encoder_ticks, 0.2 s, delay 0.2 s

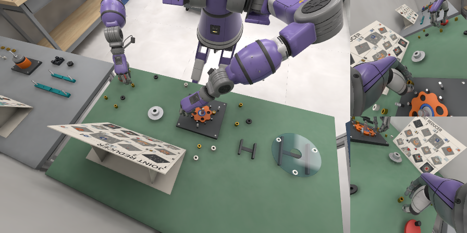R joints 46 96 -41 116 87 -31 -2, 427 -365 51, 0 0 -100, 91 42 0, 25, tips 15 27 124, 24 67 126, 6 67 125, -10 40 66. L joints 138 28 -133 100 103 -17 8, 532 18 74, -1 -5 -100, -57 82 -3, 7, tips 16 -36 124, 24 -58 126, 6 -57 125, -10 -42 56. Torso joints 420. Base. Camera 876 135 696, -42 -24 -88, -36 93 -8
2575,3142,1586,3371,3040,1691,2024,25,15,27,124,24,67,126,6,67,125,-10,40,66,3621,2361,536,3181,3216,1851,2141,7,16,-36,124,24,-58,126,6,-57,125,-10,-42,56,420,0,0,2048

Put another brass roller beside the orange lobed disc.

2576,3145,1587,3372,3043,1691,2023,25,15,27,124,24,67,126,6,67,125,-10,40,66,3627,2399,528,3306,2817,1837,2587,0,17,-51,119,22,-49,123,6,-50,122,-10,-43,56,419,0,0,2048
